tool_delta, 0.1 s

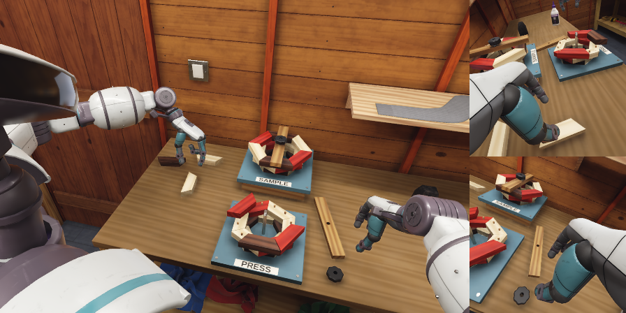R 350 658 541, -25 97 6, 23 0 97, 39, tips 22 17 153, 21 99 154, 8 54 93. L -157 715 935, -5 94 -33, -99 1 16, 32, tips 21 -22 153, 22 -94 155, 8 -54 92. Base. Camera 839, 1 60 80, 100 -1 0

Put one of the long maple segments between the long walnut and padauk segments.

R500500500500500500499t500500500i501501500m501500500 L478508542500500499499t500500500i500501500m500500500 B500500500
